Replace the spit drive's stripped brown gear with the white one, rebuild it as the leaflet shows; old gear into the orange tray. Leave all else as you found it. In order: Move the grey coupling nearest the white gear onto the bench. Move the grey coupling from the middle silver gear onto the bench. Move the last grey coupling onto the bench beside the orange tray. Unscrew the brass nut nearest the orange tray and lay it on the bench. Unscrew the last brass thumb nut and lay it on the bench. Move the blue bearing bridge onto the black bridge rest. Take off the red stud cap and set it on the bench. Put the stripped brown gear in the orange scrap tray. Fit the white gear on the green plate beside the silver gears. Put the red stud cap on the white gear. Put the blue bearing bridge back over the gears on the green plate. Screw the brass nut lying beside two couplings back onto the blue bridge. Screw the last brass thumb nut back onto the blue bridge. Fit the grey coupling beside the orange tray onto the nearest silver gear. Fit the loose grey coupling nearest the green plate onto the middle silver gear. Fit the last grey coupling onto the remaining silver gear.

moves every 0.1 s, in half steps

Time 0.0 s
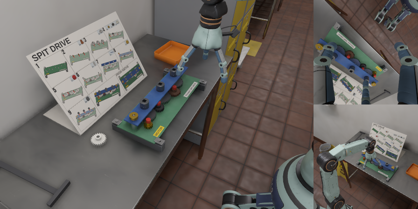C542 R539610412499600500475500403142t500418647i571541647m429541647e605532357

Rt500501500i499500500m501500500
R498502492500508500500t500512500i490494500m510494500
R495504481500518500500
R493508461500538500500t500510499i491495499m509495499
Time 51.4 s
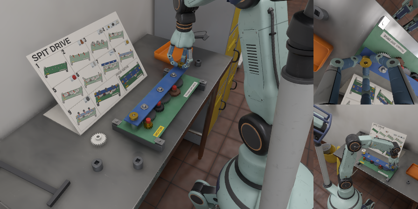C542 R527635460500600500468500405023t500481646i517510646m483510646e556537387

R500498500500432500500t500504499i495496498m505497498
R500498500500474500500t500499500i501500500m499500500
Rt500497500i503501500m498502500
Rt500495500i504502500m497502500
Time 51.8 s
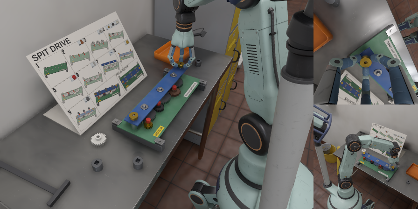C542 R527635460500600500489500401028t500478646i519511647m481511646e556537387

hold
Rt500498500i503501500
Rt500499500i502501500m498501500
R500502500500510500500t500499500
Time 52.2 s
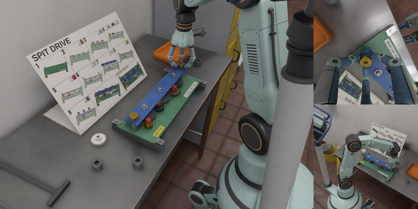C542 R527634460500600500488500401034t500475646i522513647m479513646e556537387

R500502500500550500500
R500500500500594500500t500499500m499500500
R500500500500614500500t500499500
R500500500500616500500
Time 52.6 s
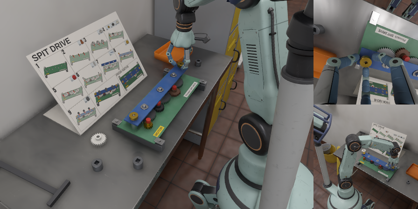C542 R527635460500600500427500431036t500474646i522513647m478513646e556537387

R500500500502616500500
R500500500501618498500
R500500500500618498500
R500500500500618500500
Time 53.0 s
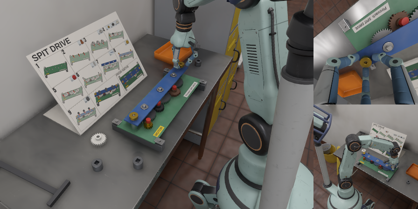C542 R527635460500600500401500513036t500474647i522513647m478513646e556537387

R500500500500620500500
R500500500500618500500
R500500500502616500500
R500500500502618500500
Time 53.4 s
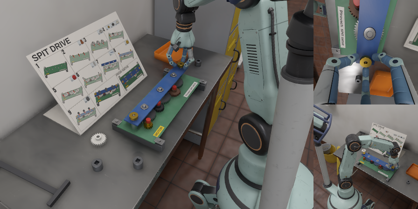C542 R527635460500600500448500585036t500474647i522513647m478513646e556537387

R500500500500620500500
R500500500500616500500
R500500500500616500500
R500500500500618500500
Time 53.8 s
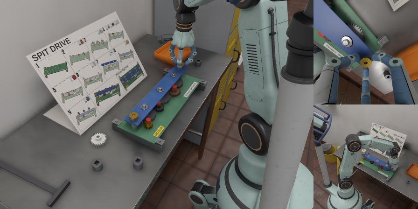C542 R527635460500600500533500594036t500474647i522513647m478513646e556537387

R500500500500620498500
R500500500501618498500
R500500500502616500500
R500500500502616500500
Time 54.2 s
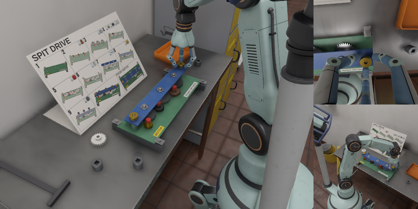C542 R527635460500600500595500533036t500474647i522513647m478513646e556537387

R500500500500616500500
R500500500500616500500t500505500i495497500m504498500
R500500500501618498500
R500500500501610498500t500505500
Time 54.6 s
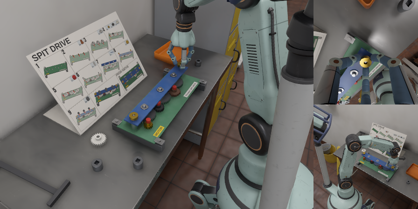C542 R527635460500600500585500448029t500478647i519511647m480511646e556537387

R500500500500568500500t500505500i495497500m504498500
R500500500500524500500t500505500i499500500m504498500
Rt500500499m501499500
Rt500506497i491496495m507495496
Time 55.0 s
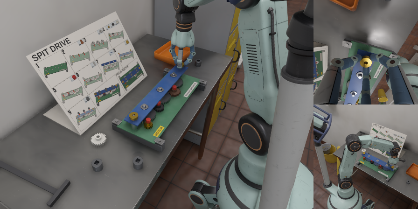C542 R527635460500600500573500432026t500479647i519510647m482511647e556537387

R500500500500492500500t500511495i484492492m512492493
R500500500500450500500t500512495i483491492m513491493
R500498498499406502500m513492493
R500498498499386502500i485491492m515492492
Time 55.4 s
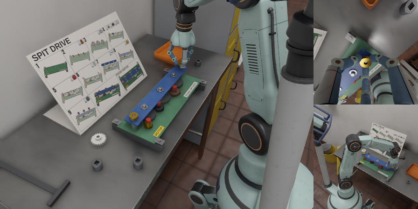C542 R527635461500600500596500473023t500481646i517509647m482510646e556537387

R500498498500382500500t500513494i482490490m517491491
R501498498500382500500t500515493i481489489m519490490
R501498498498382500500i480489488m520490489
R501498498498382500500m519490489
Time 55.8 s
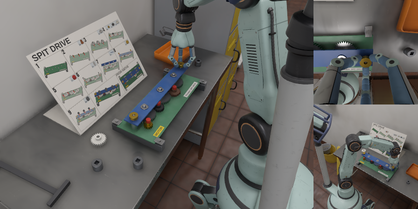C542 R527635460500600500581500558023t500481646i517508646m483510646e556537387

R502498500499382502500t500516492
R502498500500384502500
R502498500500382500500
R502498500500380500500
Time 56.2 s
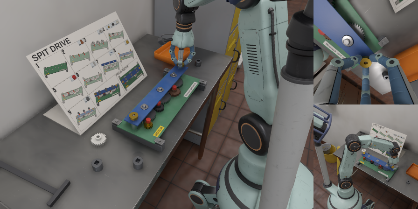C542 R527635460500600500507500600023t500481646i517508646m483510646e556537387

R502498500498382500500
R502498501498382500500
R502498501500382500500
R502498501500382500500
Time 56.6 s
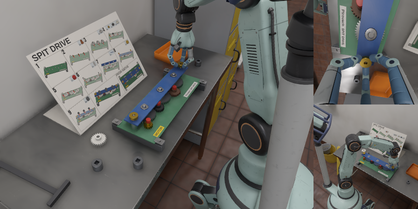C542 R527635460500600500427500568023t500481646i517508646m483510646e556537387

R500498502500382500500
R500498502500382500500
R500498502500380500500
R500498502498382500500
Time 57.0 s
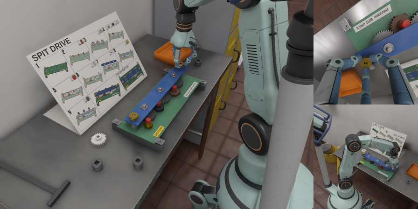C542 R527635460500600500401500485023t500481646i517508646m483510646e556537387

R500498502498382500500
R500498502500384500500
R500500500500382502500
R500500500500380502500t500515493i479491489m519488489
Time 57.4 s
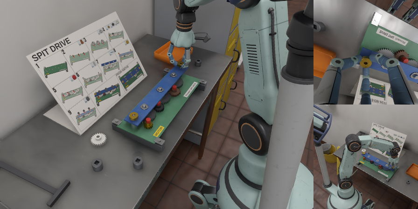C542 R527634460500600500449500414022t500481646i517508646m483510646e556537387

R500500500500388500500
R500498500500432500500
hold
R500500500t500512494i483492491m516491491
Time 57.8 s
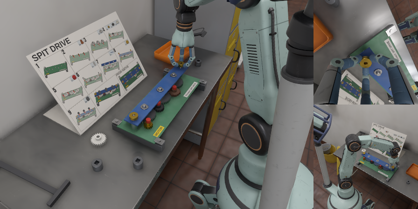C542 R527634460500600500488500401023t500481646i517509646m483510646e556537387

R500500500500500500500t500510496i486493493m514492493
hold
hold
R500486500
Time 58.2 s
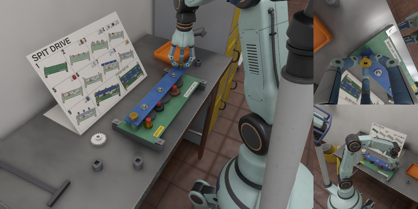C542 R527634460500600500488500401023t500481646i517509646m482510646e556537387

R500474500500502500500
R509466504500514500500
R524468513500530500500
R549492524500552500500t500512494i484492492m516491491
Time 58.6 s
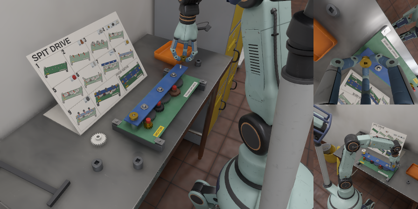C542 R531628462499600500472500404023t500481646i517509646m482510646e557536385

R570518535500570498500t500514494i482491491m518490490
R584536542500582498500t500515492i480490489m520489488
R587544546500588500500t500515493
R590548545500590500500
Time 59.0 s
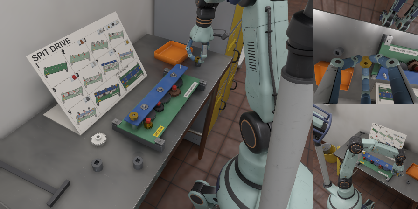C542 R549636472499600500421499439022t500481646i516509646m483510646e559538392

R588550541501588498500m520489488
R576558538501586498500
R561564531500578498500
R537558518500558498500
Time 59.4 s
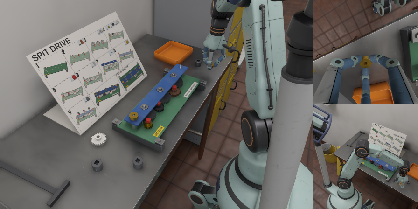C542 R564649479499600499400499495022t500481646i516509646m483510646e563542404

R516544507501534498500
R504532501502514500500
R500524500502504500500t500511495i485492492m516491492
R500514500t500504499i495497498m506497498
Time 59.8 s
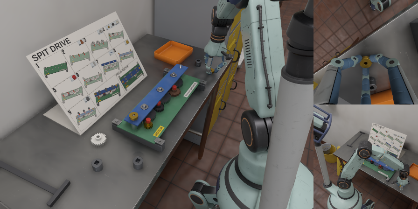C542 R565656480500600500400500506023t500481646i517509646m483510646e563545408

Rt500499500i501501500m499500500
Rt500497500i502502500m497502500
Rt500495500i504503500m496502500
Rt500491500i509505500m492505500
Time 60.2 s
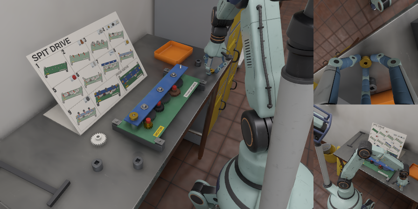C542 R565656480500600500400500506031t500477646i520511647m479512646e563545408

Ri507504500m494503500
hold
Ri501501500m499500500
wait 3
R500488500
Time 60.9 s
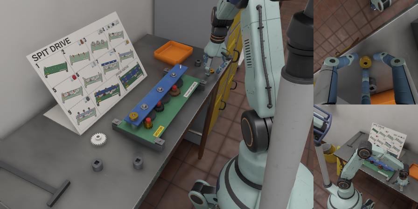C542 R565656480500600500400500506043t500470646i526515647m474515646e563545408

R498474499500504500500
R489454488500520500500
R478438476500540500500
R461440456500554500500
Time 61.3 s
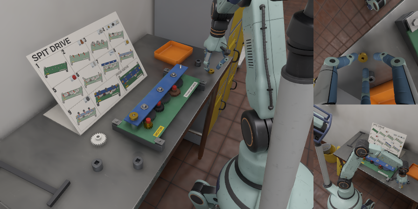C542 R563646477500600501402500522043t500470646i526515647m474515646e563541401

R446452436500560500500
R438466426498562500500
R435476425498562500500
R433482423498562500500
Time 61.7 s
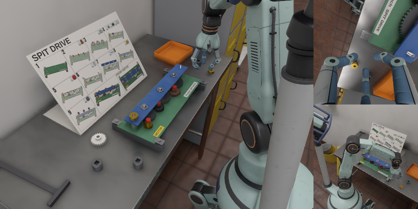C542 R550638462500600501422499563043t500470646i526515647m474515646e560535386

R433486421498562500500
R430486420498562500500
R431486422500562500500
R433486423500562500500
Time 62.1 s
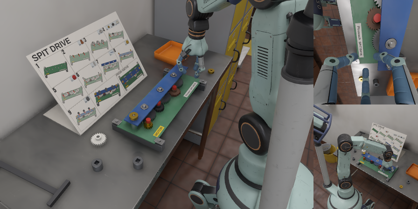C542 R535635445501600501459499591043t500470646i526515647m474515646e561532372

R433486423498562500500
R433486421498562500500
R433486423499562502500
R433486423499562502500
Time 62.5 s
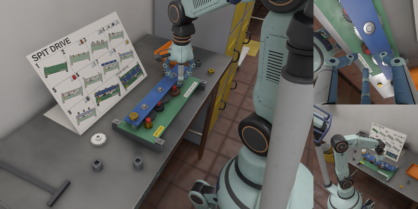C542 R521632428501600501506499600043t500470646i526515647m474515646e566530365

R433486423499562502500
R430486420500562500500
R431486422500562500500
R431488422499564502500
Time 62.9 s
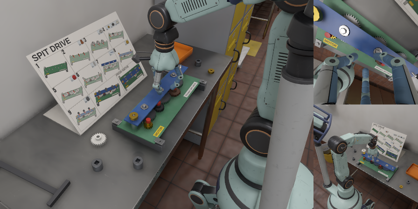C542 R506628411501600501551498586043t500470646i526515647m474515646e569530363

R431488424499562502500
R431486422499562502500
R431488422499562502500
R438498428498556500500
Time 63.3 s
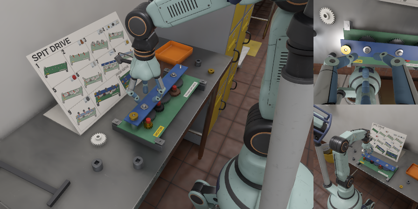C542 R492625394500600501584499554043t500470646i526515647m474515646e567530366

R445508439498550500500
R464516459499536502500
R483520481499522502500
R494512493
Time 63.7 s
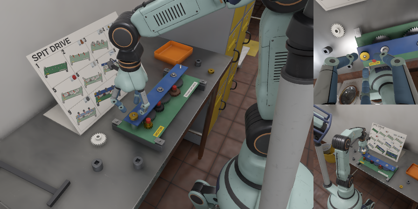C542 R484628385500600500596500528043t500470646i526515647m474515646e561531368

R500504498500502500500
R500502500
hold
hold
hold
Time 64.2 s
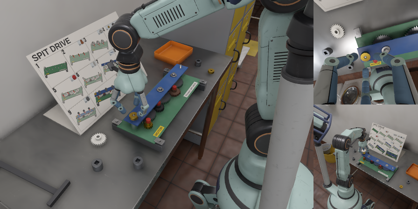C542 R484629384500600500596500527043t500470646i526515647m474515646e561531368

R500506500
R500516498
R500524498
R500528500t500504500i496498500m504498500
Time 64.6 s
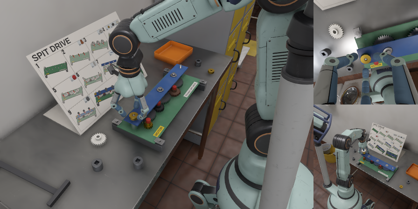C542 R483633384500600500596500527043t500470646i526515647m474514646e560532368

R500526500
R500520500t500504500i496498500
R500510500t500504500i495497500m504498500
Rt500504500m504498500
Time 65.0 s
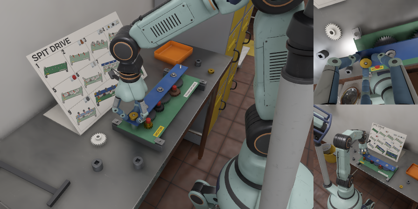C542 R483636384500600500596500527032t500476646i520512647m479512646e558532369

Rt500504500i495497500
Rt500504500i495497500m504498500
Rt500504500i495497500m504498500
Rt500501500i498499499m501500500
Rt500506497i491495495m508495496
Rt500513494i483490490m516491491
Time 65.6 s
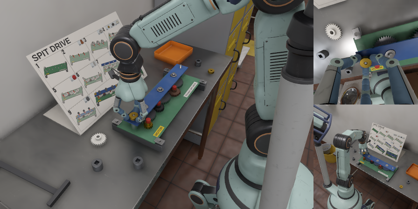C542 R484636384500600500596500527025t500479647i517510647m482511647e558532369

Rt500516492i479488487m520488488
Rm519489489
R500500500500492500500
R500500500498452500500
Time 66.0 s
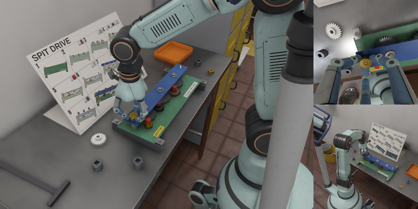C542 R483636384500600500594500534023t500480646i516509646m482509646e558532369

R500498500498408500500
R500498500500386500500t500513494i483490490m518491491
R500498498500382500500t500515493i481489489m520490489
R502498500498380500500
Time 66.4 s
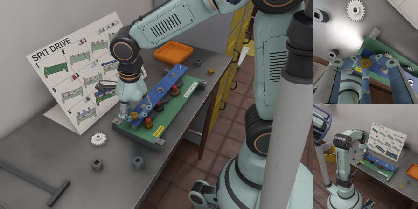C542 R483636384500600500537500593023t500480646i516509646m482510646e558532369

R502500500498382500500
R500498500500382500500
R500498500500380500500
R500500500500382498500
